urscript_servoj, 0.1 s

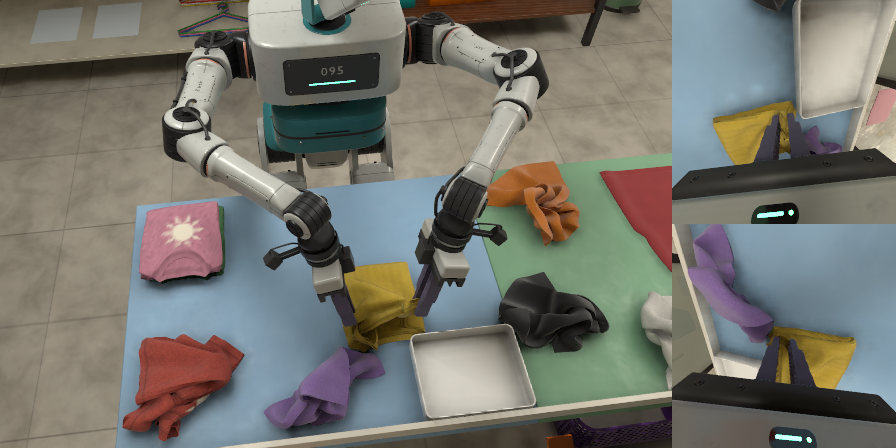R joints 103 13 -99 59 -75 73 -43, 629 -29 67, 21 24 -95, -98 5 -21, 17. L joints 114 21 -119 65 -57 64 -53, 627 110 66, 20 -23 -95, 98 5 20, 14. Torso joints 211. Base. Camera 1194 -113 1115, -60 7 -80, 12 99 -1
servoj([1.7974, 0.2221, -1.7328, 1.0314, -1.3099, 1.2673, -0.7578]) # right
rq_move(220) # right
servoj([1.9820, 0.3626, -2.0829, 1.1414, -0.9994, 1.1234, -0.9238]) # left
rq_move(226) # left
set_torso([0.211])
set_base([0.000, 0.000, 0.0000])

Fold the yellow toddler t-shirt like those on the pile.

servoj([1.8032, 0.2267, -1.7306, 1.0378, -1.3075, 1.2738, -0.7555]) # right
rq_move(221) # right
servoj([1.9884, 0.3644, -2.0800, 1.1417, -0.9971, 1.1320, -0.9236]) # left
rq_move(227) # left
